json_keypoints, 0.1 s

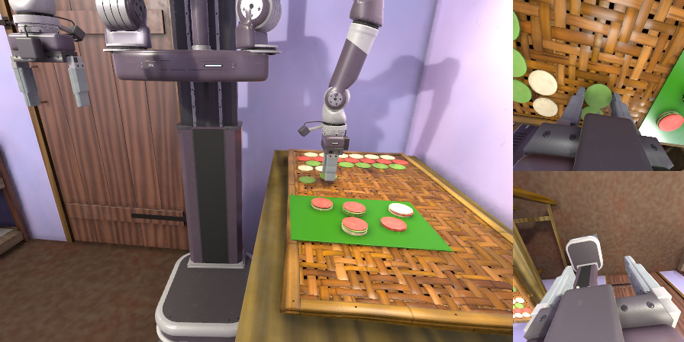R 347 -224 302, 0 0 -100, 0 -100 0, 94. L 143 407 67, 0 0 -100, 100 -7 0, 50. Base. Camera 924 198 377, -93 -1 -37, -2 100 1
{"right": {"points": [346.8, -223.9, 422.0, 346.6, -166.9, 302.0, 346.6, -280.9, 302.0]}, "left": {"points": [142.3, 407.1, 186.8, 177.6, 404.5, 66.9, 108.0, 409.7, 66.6]}, "base": [0.0, 0.0, 0.000]}

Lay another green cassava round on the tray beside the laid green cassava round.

{"right": {"points": [346.9, -223.7, 421.9, 346.8, -166.7, 301.9, 346.8, -280.7, 301.9]}, "left": {"points": [138.9, 404.9, 174.1, 173.4, 402.4, 54.0, 104.0, 407.6, 54.1]}, "base": [-0.1, 0.1, 0.000]}
